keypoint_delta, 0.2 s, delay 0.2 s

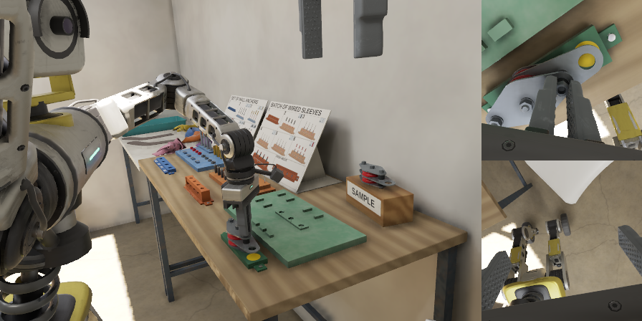R 89 -2 362, 0 100 0, 18 0 -98, 110. L -24 397 807, 0 100 0, -38 0 -92, 12. Base. Camera 1308, -2 27 96, 100 9 0

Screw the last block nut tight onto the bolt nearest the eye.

R500500500 L501501499493500488504500515 B500500500
